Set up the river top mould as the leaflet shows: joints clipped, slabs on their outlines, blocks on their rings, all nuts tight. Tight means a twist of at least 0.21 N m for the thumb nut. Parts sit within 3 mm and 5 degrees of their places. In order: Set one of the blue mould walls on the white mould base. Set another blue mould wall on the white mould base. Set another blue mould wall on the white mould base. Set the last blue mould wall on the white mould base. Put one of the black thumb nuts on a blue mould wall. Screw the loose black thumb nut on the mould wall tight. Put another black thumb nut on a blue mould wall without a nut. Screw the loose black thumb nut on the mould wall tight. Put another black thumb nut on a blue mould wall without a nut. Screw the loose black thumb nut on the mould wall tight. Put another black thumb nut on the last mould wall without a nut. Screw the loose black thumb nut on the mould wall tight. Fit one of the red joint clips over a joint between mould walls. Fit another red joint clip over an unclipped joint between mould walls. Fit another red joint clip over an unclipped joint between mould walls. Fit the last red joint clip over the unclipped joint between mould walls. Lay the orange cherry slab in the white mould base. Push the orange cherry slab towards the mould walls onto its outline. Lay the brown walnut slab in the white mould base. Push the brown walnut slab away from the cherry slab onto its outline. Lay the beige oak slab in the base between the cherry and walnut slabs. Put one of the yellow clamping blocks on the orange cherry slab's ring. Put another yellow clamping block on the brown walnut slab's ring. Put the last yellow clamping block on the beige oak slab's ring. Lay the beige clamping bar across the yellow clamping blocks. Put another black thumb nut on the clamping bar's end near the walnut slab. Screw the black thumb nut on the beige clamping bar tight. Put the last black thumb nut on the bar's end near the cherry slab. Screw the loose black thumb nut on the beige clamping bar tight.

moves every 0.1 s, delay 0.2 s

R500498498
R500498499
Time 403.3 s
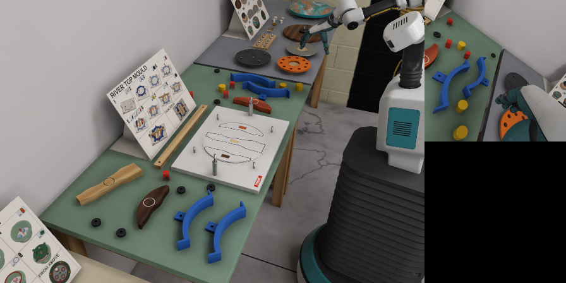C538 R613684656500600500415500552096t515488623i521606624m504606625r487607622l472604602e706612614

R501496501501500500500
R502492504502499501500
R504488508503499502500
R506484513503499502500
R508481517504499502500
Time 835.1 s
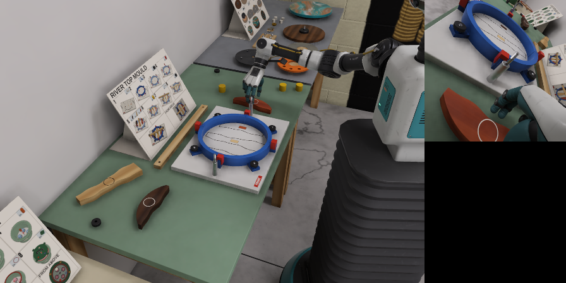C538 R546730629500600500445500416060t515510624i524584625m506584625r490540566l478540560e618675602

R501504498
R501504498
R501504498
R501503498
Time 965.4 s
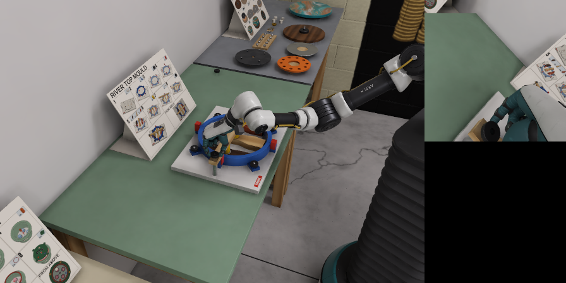C538 R499710508500600500401500514014t515526624i515566626m506544570r490542561l478541556e596688530

Rt497498500i503503500
Rt491500500i509500500
Rt486504500i514496500
Rt485508500i514493500r500500501
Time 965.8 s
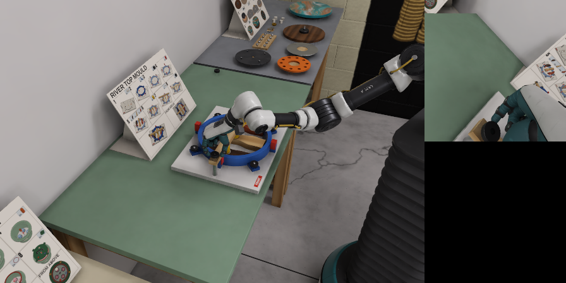C538 R499710507500600500401500514019t512523624i519570625m506544570r490542561l478541556e596688530

Rt492509500i508492500
Rt501510500i500490499
Rt508512499i494487497
Rt510512498i493487496
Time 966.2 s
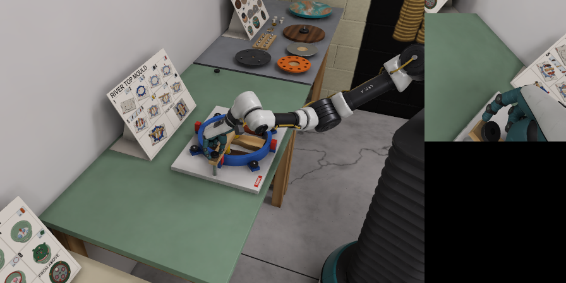C538 R499710507500600500401500514005t499533624i532561625m506544570r490542562l478541556e596688530

Rt511508499i493490497
hold
Rt512507498i493491496
Rt512509498i493490496
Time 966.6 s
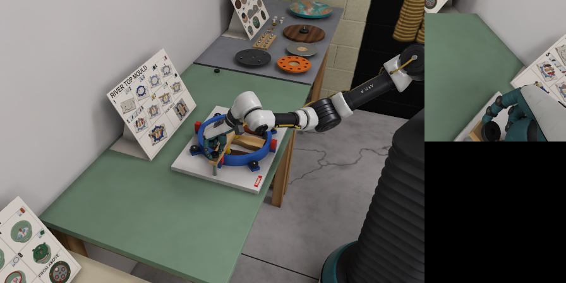C538 R499710507500600500401500514005t502532624i529561626m506544570r490542562l478541556e596688530

Rt512509497i492490496
R502498500t512511497i493489496
Rt511512496i494488496
Rt510513496i496488496
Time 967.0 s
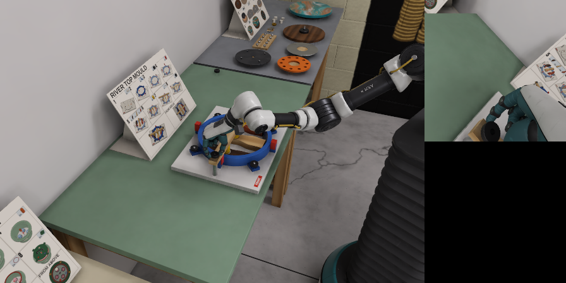C538 R499710507500600500401500514011t509529625i521565626m506544570r490542562l478541556e596688530

hold
Rt502498499i498502499
Rt500495500i499504500
Rt498496500i501504500
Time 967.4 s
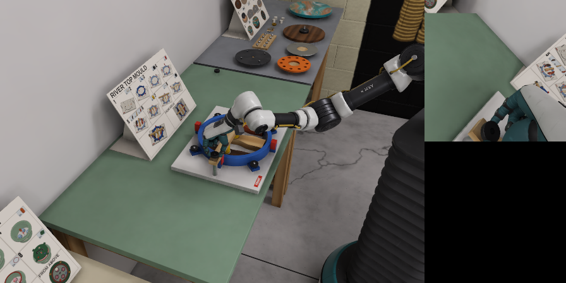C538 R499710508500600500401500514013t516527624i515566625m506544570r490542562l478541556e596688530

Rt493498500i506502500
Rt487502500i512498500
Rt484506500i514494500
Rt489508500i511492500
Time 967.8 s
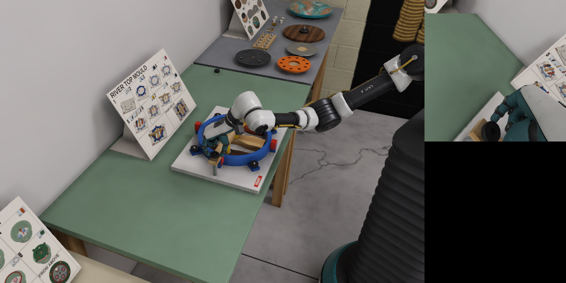C538 R499710507500600500401500514018t509524624i522569625m506544570r490542562l478541556e596688530

Rt497510499i503491499
Rt506512499i496489498
Rt510513498i493487496
Rt511507499i494490497
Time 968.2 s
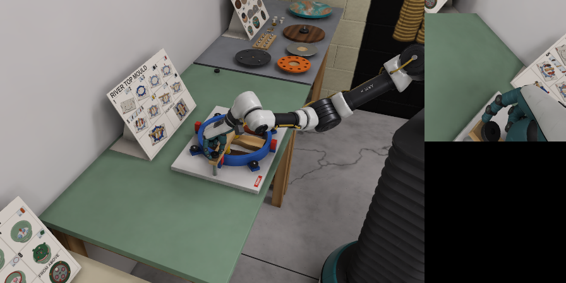C538 R499710507500600500401500514003t500534624i530560625m506544570r490542562l478541556e596688530

Ri494491497
Rt511506499i494491497
Rt511507498i493491496
Rt512508498i493491496
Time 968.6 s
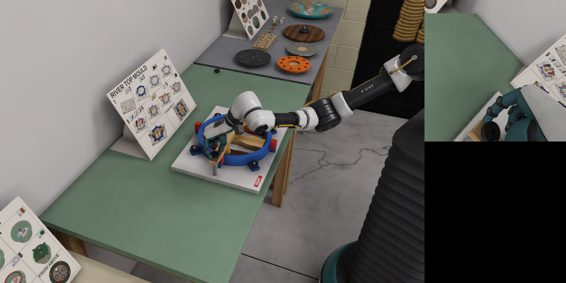C538 R499710507500600500401500514005t503533624i528561626m506544570r490542562l478541556e596688530

Rt512509497i493490496
Rt511511497i494489496
Rt510512496i495488496
Rt509513496
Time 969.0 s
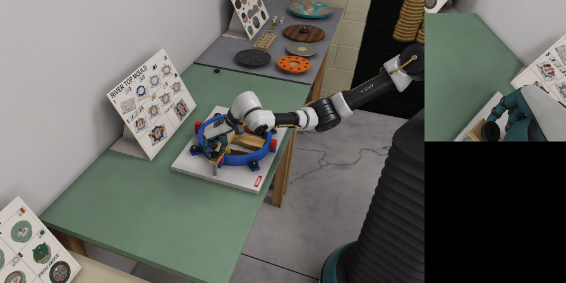C538 R499710507500600500401500514011t510529624i520565626m506544570r490542562l478541556e596688530

Rt503499500i497501500
Rt502496500i499504500
Rt501496500i500505500
Rt497497500i504503500
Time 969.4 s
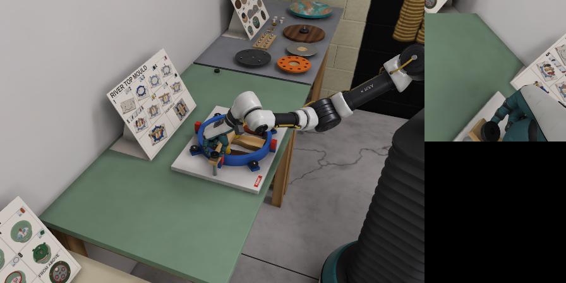C538 R499710507500600500401500514016t515525624i515568626m506544570r490542562l478541556e596688530

Rt490501500i510499500
Rt484505500i514495500
Rt485508500i513493500
Rt493509499i506492499
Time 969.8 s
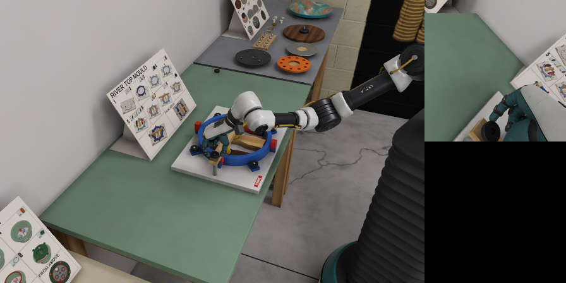C538 R499710507500600500401500514016t506525625i525568626m506544570r490542562l478541556e596688530

Rt503511499i498490498
Rt509512499i493487497
Rt511508499
Ri494491497
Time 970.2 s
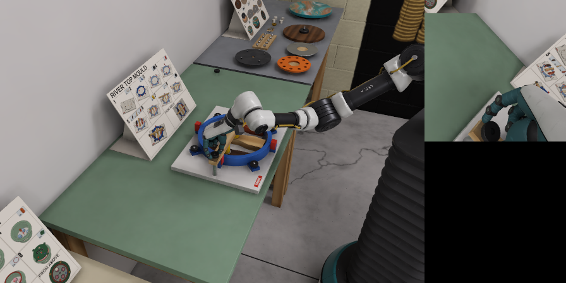C538 R499710507500600500401500514002t501534624i529560625m506544570r490542562l478541556e596688530

Rt511507499
Rt511507498i493491496
Rt512508498i493491496
Rt513509497i493490496
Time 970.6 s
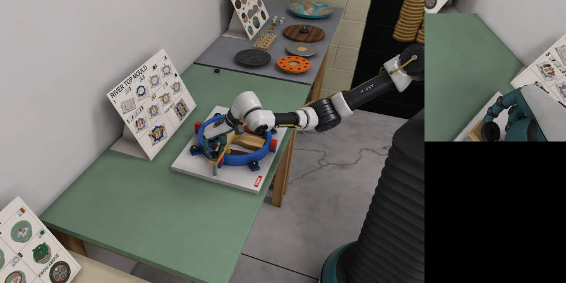C538 R499710507500600500401500514006t503532624i527562626m506544570r490542562l478541556e596688530

Rt512510497i494489496
Rt512512496i495489496
Rt510513496i496488496
Rt504500500i496500500
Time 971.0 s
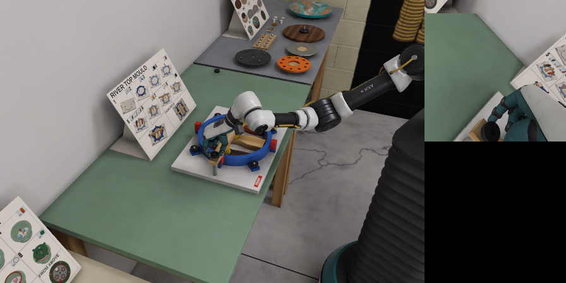C538 R499710507500600500401500514012t511528624i519565626m506544570r490542562l478541556e596688530

Rt502498500i498502500
Rt501496500i499504500
Rt499497499i502503499
Rt493499500i508501500
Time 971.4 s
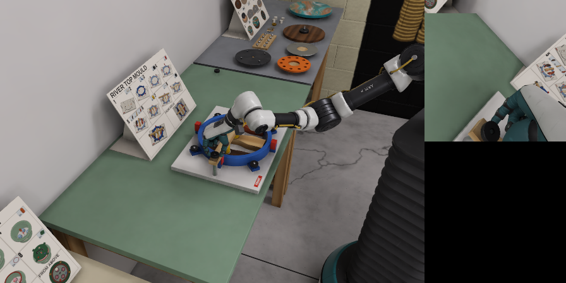C538 R499710507500600500401500514016t515525624i515568626m506544570r490542562l478541556e596688530

Rt487504500i513497500
Rt485507500i514493500
Rt490509500i509492500
Rt499510500i501491499
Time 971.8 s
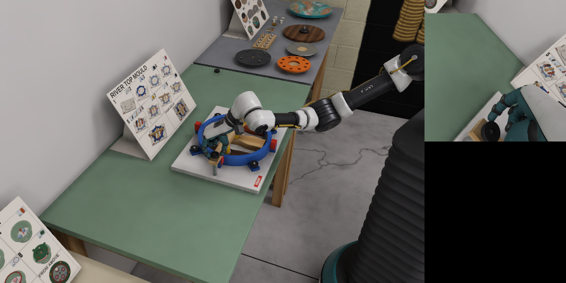C538 R499710507500600500401500514014t502526624i528566626m506544570r490542562l478541556e596688530

Rt507512499i495489498
Rt510512498i493487496
Rt511508499i494490497
Rt511507499
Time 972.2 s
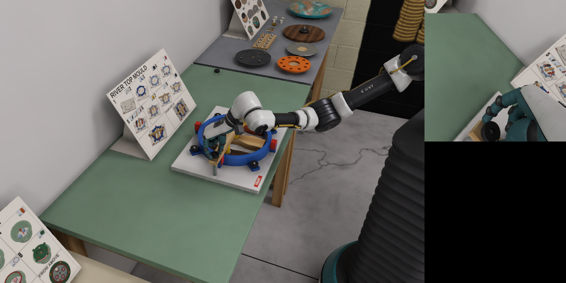C538 R499710507500600500401500514003t501534624i530560626m506544570r490542562l478541556e596688530

R502498500i494491496
Rt512508498i493491496
Rt512509497i492490496
Rt513509497i493490496
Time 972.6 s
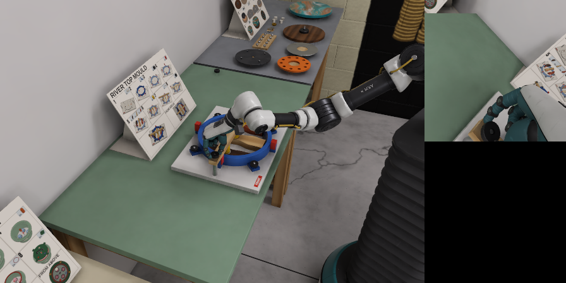C538 R499710507500600500401500514007t503532624i526562626m506544570r490542562l478541556e596688530

Rt513511496i494489496
Ri496488496
Rt509513496i497487496
Rt503499500i497501500
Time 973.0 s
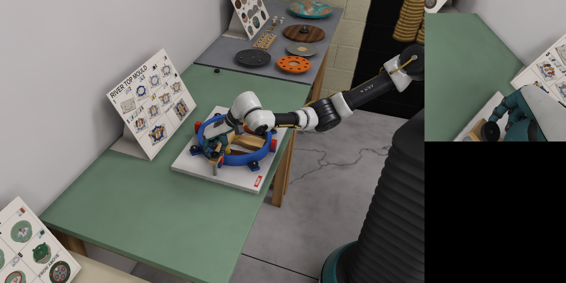C538 R499711508500600500401500514012t513528624i517566626m506544570r490542562l478541556e596688530

Rt502496500i499504500
Rt500496500
Rt495498500i505502500
Rt488501500i511498500
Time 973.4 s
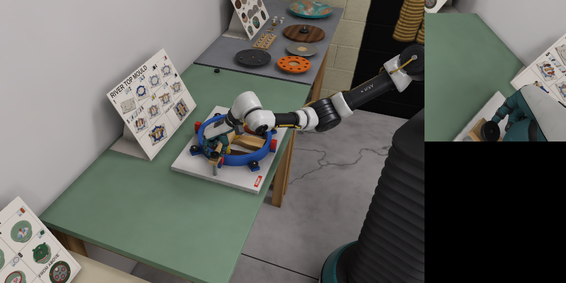C538 R499710507500600500401500514018t515524624i515570626m506544570r490542562l478541556e596688530

Rt485506500i515494500
Rt487508500i512493500
Rt496509499i505492499
Rt504511499i497489498
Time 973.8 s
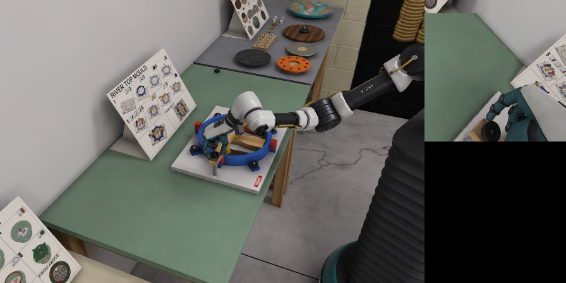C538 R499710507500600500401500514011t500528625i530565626m506544570r490542562l478541556e596688530

Rt510513498i493487496
Rt511508500i493489497
Ri494490497
Rt512507499i494490496
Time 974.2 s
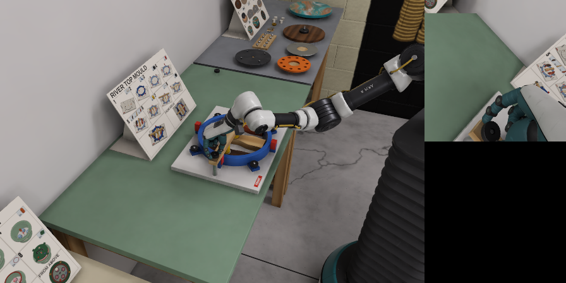C538 R499710507500600500401500514004t501534624i529561626m506544570r490542562l478541556e596688530

Rt511508498i493490496
Rt512508497i493490496
Rt512509497i493489496
Ri493488496
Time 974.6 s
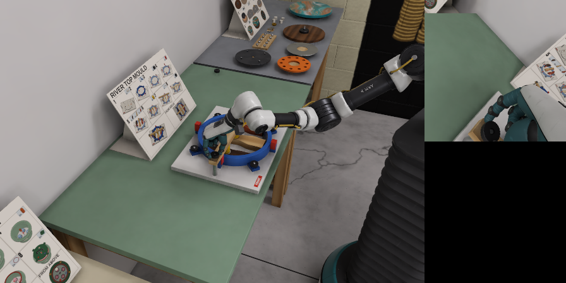C538 R499710507500600500401500514009t506530625i525564626m506544570r490542562l478541556e596688530

Rt510512496i494488496
Rt508513496i496487496
Rt503500499i497500499
Rt501497500i499503500
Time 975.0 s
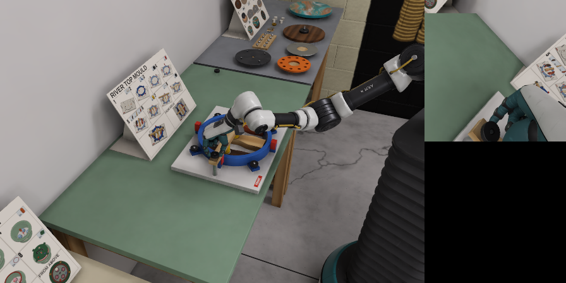C538 R499710508500600500401500514012t515528624i516566626m506544570r490542562l478541556e596688530

Rt500495500i500504500
Rt497497500i503503500
Rt491499500i509500500
Rt486504500i514496500
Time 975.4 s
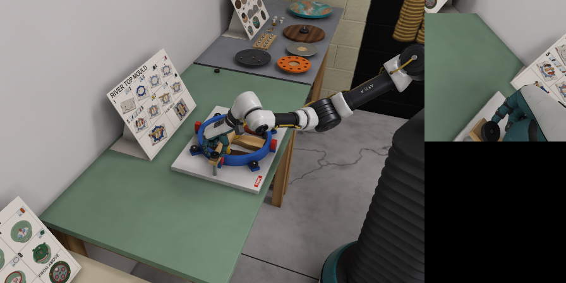C538 R499710507500600500401500514018t515524624i516570626m506544570r490542562l478541556e596688530

Rt485507500i514493500
Rt492509499i508492499
Rt501510499i500490498
Rt508513499i494488497
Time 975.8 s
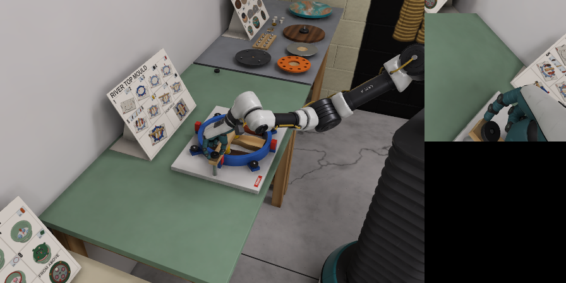C538 R499710507500600500401500514009t498530624i532563626m506544570r490542562l478541556e596688530

Rt510512499i493488497
Rt510507500i494491498
Ri494491497
Rt511506498i493491496
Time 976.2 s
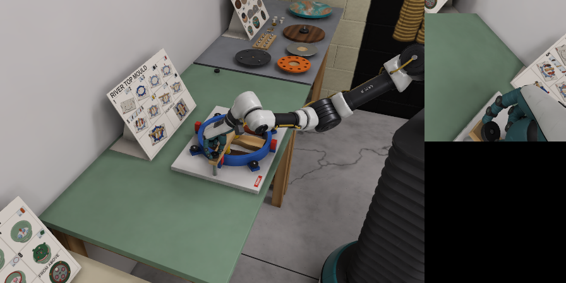C538 R499710507500600500401500514003t502534624i529560626m506544570r490542562l478541556e596688530

Rt512507498i493491496
Rt512508497i493490496
Rt512510497i493490496
Rt511511496i494489496
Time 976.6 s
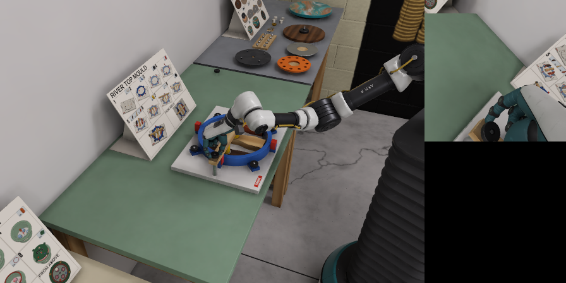C538 R499710507500600500401500514009t508530624i523564626m506544570r490542562l478541556e596688530

Rt510512496i495488496
hold
Rt502498500i498502500
Rt500495500i500505500
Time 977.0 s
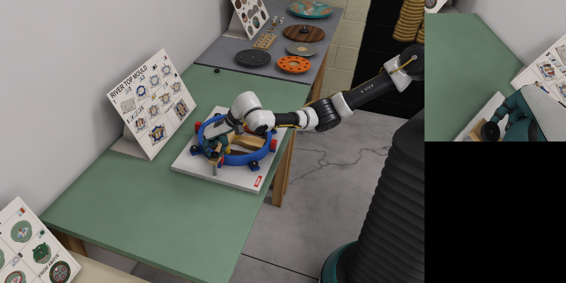C538 R499710507500600500401500514012t515528624i515565625m506544570r490542562l478541556e596688530

Rt498496500i501504500
Rt493498500i506502500
Rt487502500i512498500
Rt485506500i515494500
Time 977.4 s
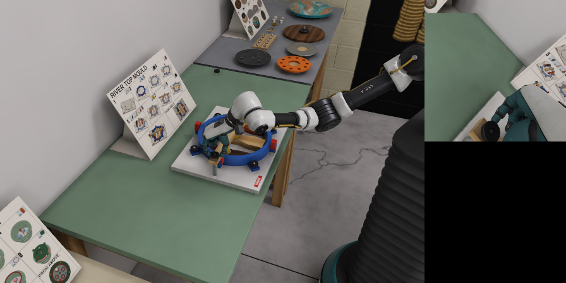C538 R499710507500600500401500514018t513524624i517570625m506544570r490542562l478541556e596688530

Rt489508500i511492500
Rt497510499i503491499
Rt506512499i496489498
Rt510513498i493487496
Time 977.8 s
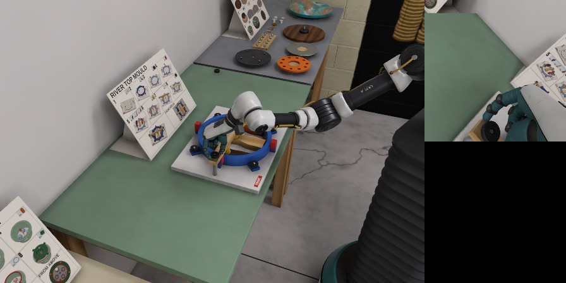C538 R499710507500600500401500514007t499531624i532562625m506544570r490542562l478541556e596688530

Rt511507500i494490497
Rt510507499i494491497
Rt511507499i494491497
Rt511507498i493491496
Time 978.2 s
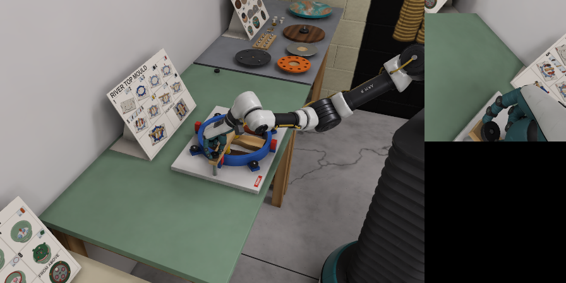C538 R499710507500600500401500514004t502534624i529561626m506544570r490542562l478541556e596688530

Rt512508498i492491496
Rt513509497
Rt513510497i494489496
Rt511512496i495488496
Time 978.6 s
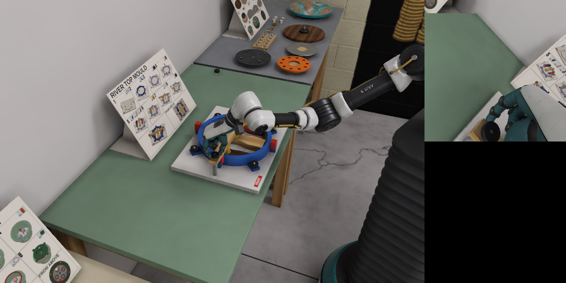C538 R499710507500600500401500514010t507529624i522564626m506544570r490542562l478541556e596688530

Rt510513496
Rt504500499i497500499
Rt502497500i499503500
Rt501496500i500504500
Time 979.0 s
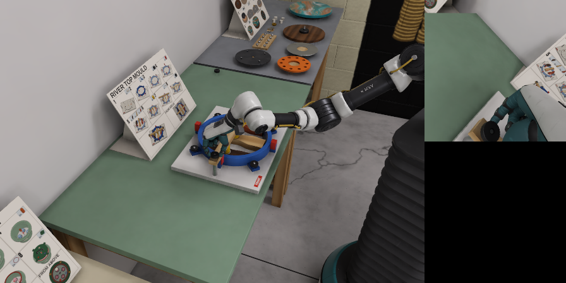C538 R499711508500600500401500514014t515526624i515567625m506544570r490542562l478541556e596688530

Rt496498500i503502500
Rt490501500i510499500
Rt485505500i514495500
Rt486507500i513493500
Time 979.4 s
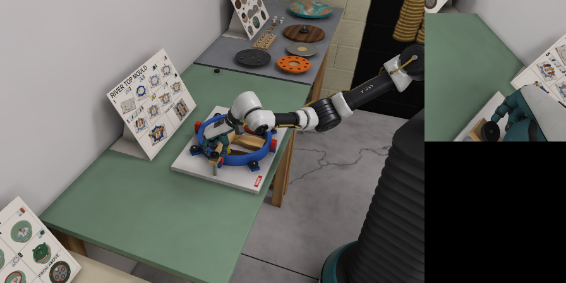C538 R499710507500600500401500514017t508524624i522569626m506544570r490542562l478541556e596688530

Rt493508499i506492499
Rt502511499i498490498
Rt509513499i493487497
Rt511509500
